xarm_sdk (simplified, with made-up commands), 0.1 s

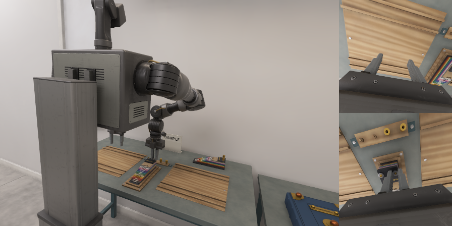R 403 -59 934, 0 0 -100, 6 -100 0, 15. L 380 221 973, 0 0 -100, 6 -100 0, 68. Base. Camera -495 -549 1437, 89 41 -21, 43 -90 7
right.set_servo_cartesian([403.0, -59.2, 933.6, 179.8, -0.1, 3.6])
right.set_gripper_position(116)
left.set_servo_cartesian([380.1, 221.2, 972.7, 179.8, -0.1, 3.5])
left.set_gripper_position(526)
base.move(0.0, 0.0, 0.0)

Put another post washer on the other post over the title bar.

right.set_servo_cartesian([403.0, -59.3, 930.0, 179.8, -0.1, 3.6])
right.set_gripper_position(193)
left.set_servo_cartesian([380.0, 221.5, 972.8, 179.9, -0.1, 3.5])
base.move(0.1, 0.0, 0.0)
